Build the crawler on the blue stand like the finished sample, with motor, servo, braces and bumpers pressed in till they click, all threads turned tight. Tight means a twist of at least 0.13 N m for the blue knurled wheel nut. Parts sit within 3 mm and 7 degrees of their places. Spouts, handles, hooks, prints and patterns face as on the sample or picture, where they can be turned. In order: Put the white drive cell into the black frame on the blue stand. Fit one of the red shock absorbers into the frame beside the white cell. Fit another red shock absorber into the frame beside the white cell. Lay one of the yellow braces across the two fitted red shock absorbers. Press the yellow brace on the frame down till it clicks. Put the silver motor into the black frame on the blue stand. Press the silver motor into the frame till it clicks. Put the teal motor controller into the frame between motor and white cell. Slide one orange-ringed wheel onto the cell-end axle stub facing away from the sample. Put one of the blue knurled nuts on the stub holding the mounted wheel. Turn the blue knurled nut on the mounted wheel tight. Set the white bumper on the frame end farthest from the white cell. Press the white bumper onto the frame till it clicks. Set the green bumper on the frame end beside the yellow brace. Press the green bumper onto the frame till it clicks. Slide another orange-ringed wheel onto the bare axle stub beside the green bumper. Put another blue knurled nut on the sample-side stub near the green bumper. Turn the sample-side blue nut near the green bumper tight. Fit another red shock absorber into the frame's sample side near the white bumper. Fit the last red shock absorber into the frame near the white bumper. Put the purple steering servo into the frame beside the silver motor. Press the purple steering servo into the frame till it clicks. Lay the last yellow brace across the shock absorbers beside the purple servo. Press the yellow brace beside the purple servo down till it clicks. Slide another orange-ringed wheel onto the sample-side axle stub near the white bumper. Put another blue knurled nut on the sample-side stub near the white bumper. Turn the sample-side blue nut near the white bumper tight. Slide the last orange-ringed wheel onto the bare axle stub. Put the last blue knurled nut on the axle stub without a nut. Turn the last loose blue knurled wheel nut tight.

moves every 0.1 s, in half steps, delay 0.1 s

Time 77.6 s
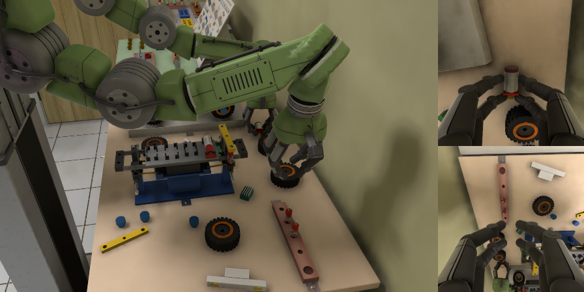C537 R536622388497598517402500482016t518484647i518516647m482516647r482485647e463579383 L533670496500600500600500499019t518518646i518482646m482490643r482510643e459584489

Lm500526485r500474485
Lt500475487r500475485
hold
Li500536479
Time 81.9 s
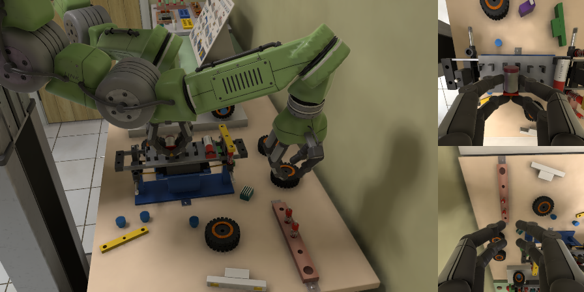C537 R536622388497598517402500482016t519484647i518516647m482516647r482485647e463578383 L472636423499600508599500515018t518517645i518483645m482491643r482509643e419580474

L502500498
L500498498
L498498498
L496500500496500498500
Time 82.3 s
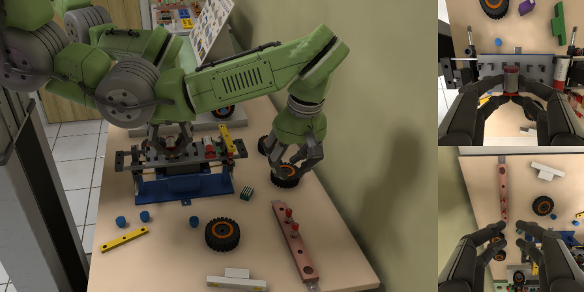C537 R536622388497598517402500482016t518484647i518516647m482516647r482485647e463578383 L472636423499600508599500515018t519517645i518483645m482492643r482508642e419580473

L498502502490500497500i500537478m500523487r500478488
L498504504488500499500
L496504504490500499500
L498502504494500497500
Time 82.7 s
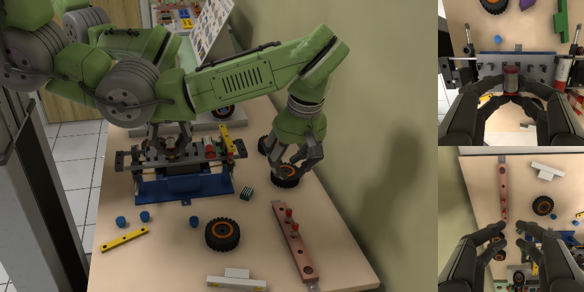C537 R536622388497598517402500482016t519484647i518516647m482516647r482485647e463578383 L472637423500600501599500516018t519517645i518483645m482492643r482508643e417581476

L498500504
hold
hold
hold
L498502502
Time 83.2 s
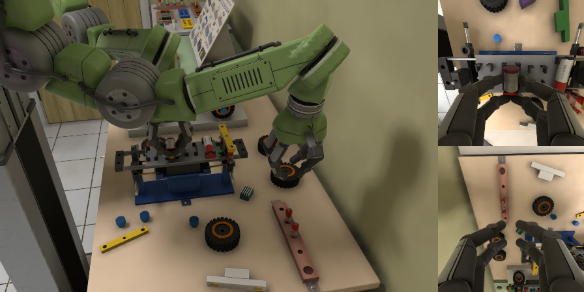C537 R536622388497598517402500482016t519484647i518516647m482516647r482485647e463578383 L472637423501600500599499516018t519517645i518483645m482492643r482508643e416582477

L498506502t500481491i500529485m500517491r500483492
L498506502t500493497i500511496m500506497r500494497
L498504502t500501500i500499500m500499500r500501500
Lt500501500i500499500
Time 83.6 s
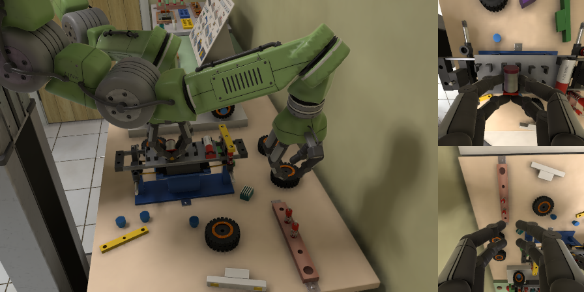C537 R536622388497598517402500482016t518484647i518516647m482516647r482485647e463578383 L472638423501600500599499516020t519518646i518482646m482492643r482508643e416582477

Lt500502500i500499500m500498500r500502500
Li500499500m500498500r500502500
hold
Lm500498501r500502501
Lr500502501
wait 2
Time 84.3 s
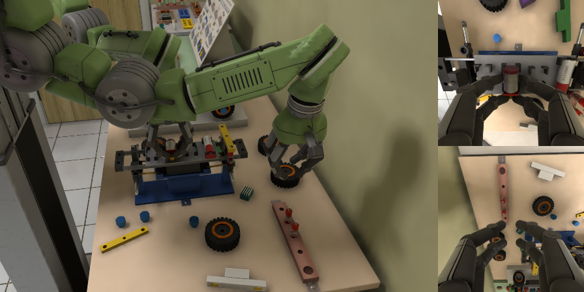C537 R536622388497598517402500482016t519484647i518516647m482516647r482485647e463578383 L472638424501600500599499516024t519520646i518479646m482489643r482511643e416582477

hold
L498492502494500499500r500499500
L498486502488498499500
L498476504478498496500i500501500m500501500
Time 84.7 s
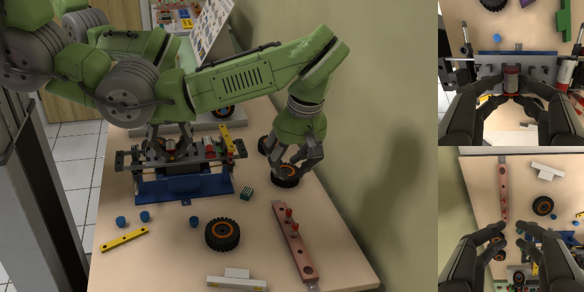C537 R536622388497598517402500482016t518484647i518516647m482516647r482485647e463578383 L472638424501600497599500516024t519520646i518479646m482489644r482511643e415582479

L496470504472498496500t500500501m500496503r500504503
L498472504480498496500t500497501i500504500m500498503r500502503
L498478502m500500503r500501503
Lt500496500i500504501m500503501r500498501
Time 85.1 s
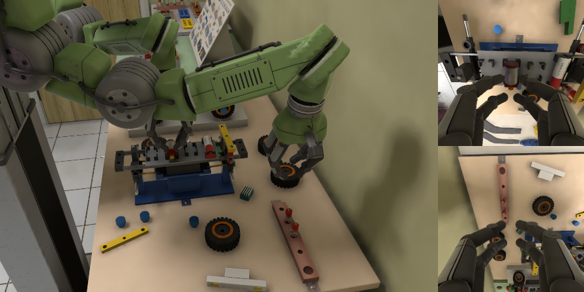C537 R536622388497598517402500482016t518484647i518516647m482516647r482485647e463578383 L472632424504598483598499517020t519518646i518482646m482486646r482513646e411582483

Lt500495500i500504500m500505500r500496500
Lt500495500i500504500m500506499r500495500
Lt500496500i500505500m500505500
L498502502t500495500i500504500m500505500r500496500
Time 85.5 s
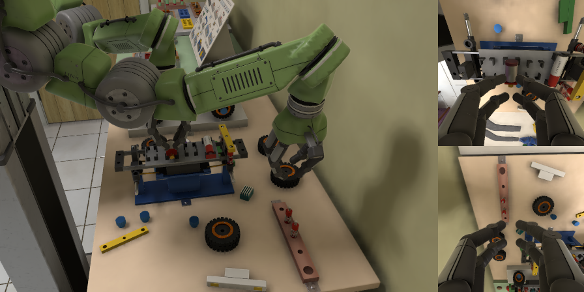C537 R536622388497598517402500482016t519484647i518516647m482516647r482485647e463578383 L472631423503598483598500517011t519513646i518486646m482492646r482510646e411582483

Lt500495500i500504500r500495500
L498508502i500505500m500503500
L498512500t500495500i500505500
L498516500t500496500i500505500
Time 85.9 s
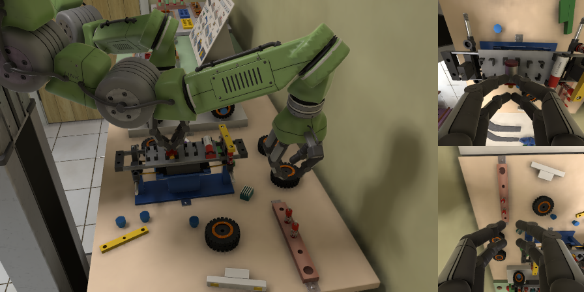C537 R536622388497598517402500482016t518484647i518516647m482516647r482485647e463578383 L472633424503598483598500517001t519508646i518491647m482493647r482507647e411583483

L498516502t500499500i500501500m500504499
L498524502t500495497i500509496m500511495r500489495
L496530502
Li500509497
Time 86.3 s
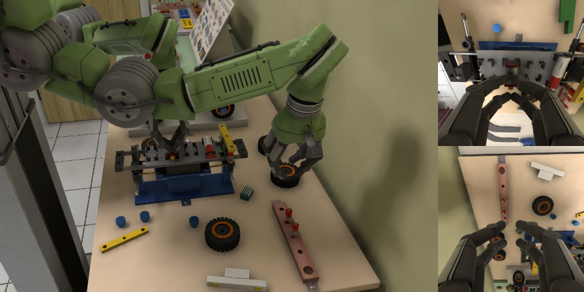C537 R536622388497598517402500482016t519484647i518516647m482516647r482485647e463578383 L472633423504598483598499517000t519506646i518491646m482494647r482506647e411583482

Lt500496498
hold
hold
R499506508500504502500t500495500i500505500m500505500r500494500 L498510504t500497499i500508498m500508496r500492496
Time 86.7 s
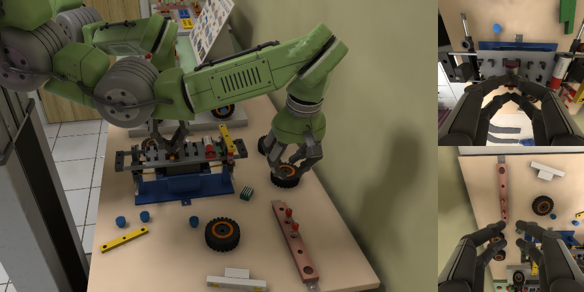C537 R536622388497598517402500482016t518484647i518516647m482516647r482485647e463578383 L472634423504599484598499518000t519507645i518491645m482495647r482506647e411583482

R497514516500510504500t500489500i500511500m500510500r500489500 L498496504t500502500i500502500m500501498r500499498
R494520522499526508500t500487500i500513500m500512500r500487500 L498490502t500507501i500495501m500492499r500507499
R492520523499544512500 L498484504t500509501i500492501m500490500r500510500
R490518525497562516500 L495478512
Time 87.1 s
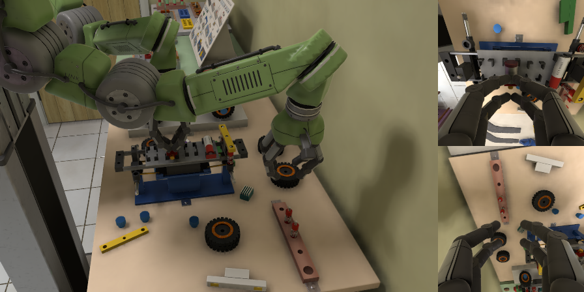C537 R535626392494598518400494501040t518472647i518527647m482527647r482473647e463579385 L472632424503599483598500517008t518512646i518489646m482490646r482511646e411582483

R488518523494572520500 L494476528
R490516519494578522500 L491484559r500502500
R494514518494580522500 L490496591t500501500
R496514518492580521500 L488510617
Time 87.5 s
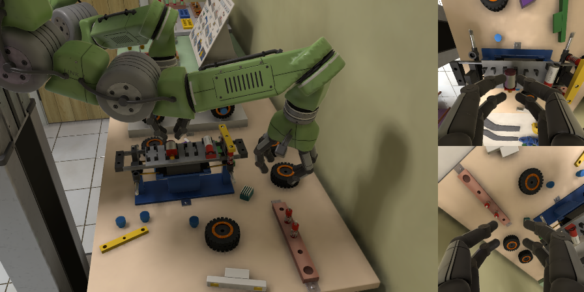C537 R533630396488598518422480560043t518471647i518529647m482529647r482471647e464576386 L471629438504598482598499517015t518516646i518484646m482484647r482516647e404581487

R495512516490578523500 L487520627
R493512513490580523500 L488524615
R495512514490580523500 L488522595
R495514514488580523500 L490516565
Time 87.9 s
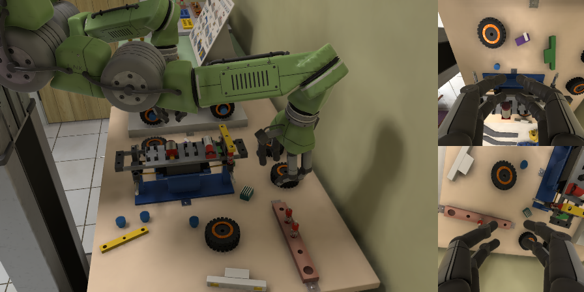C537 R532633399483597519465476591043t518471647i518529647m482529647r482471647e466572387 L469633459503598482598500517016t518516646i518484646m482484647r482516647e392581488

R495514514486578525500 L495510540
R495514514484578525500 L498506520
R497512514484578525500
R495512514482578524500e516488503
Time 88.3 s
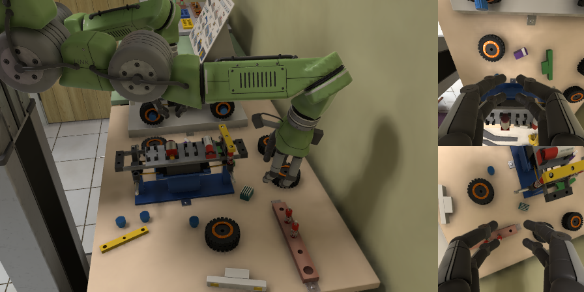C537 R532636402476595520525486596043t518471647i518529647m482529647r482471647e470567388 L468635465503598482598500517016t518516646i518484646m482484647r482516647e390582487

R493512513480578524500e514498503
R493512513480578524500e514500505
R493512513480576524500e516502503
R495514514478576524500
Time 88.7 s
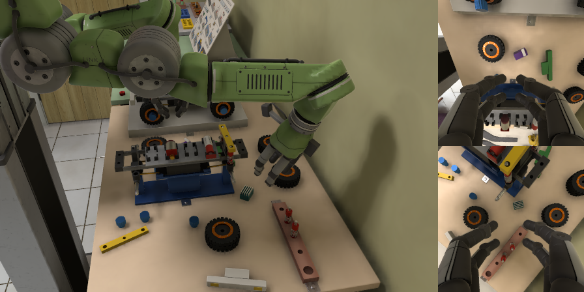C537 R530639405470593521574508567043t518471647i518529647m482529647r482471647e473567389 L468635465503598483598500517016t518516646i518484646m482484647r482516647e390582487

R495514514476576524500
R495512514474576526500
R493512513474576526500
R493512511472576526500
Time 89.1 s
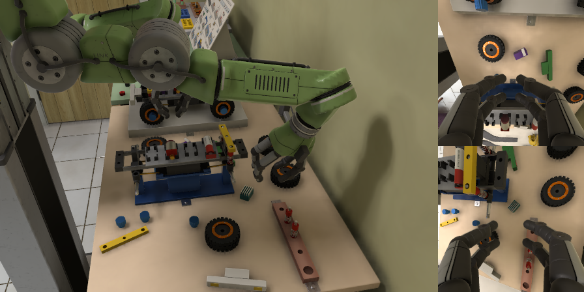C537 R529642408464591521593533515043t518471647i518529647m482529647r482471647e478563390 L468635465503598483598500517016t518516646i518484646m482484647r482516647e390582487

R493514511472574526500e512492503 Le506530499
R495514514470574525500
R495514514468574525500
R495512514468572525500
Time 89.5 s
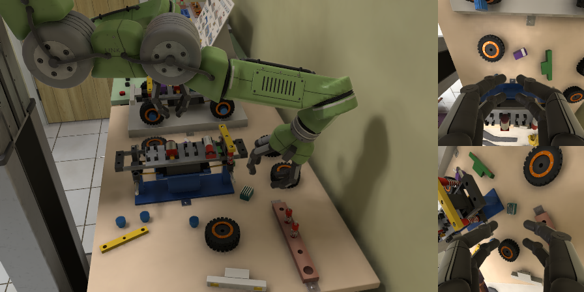C537 R528645411459588522578547457043t518471647i518529647m482529647r482471647e482562391 L468635465504598483598499517016t518516646i518484646m482484647r482516647e391586487

R493512513468572525500
R493514511465572527500
R493514511464570527500
R493514513462570527500
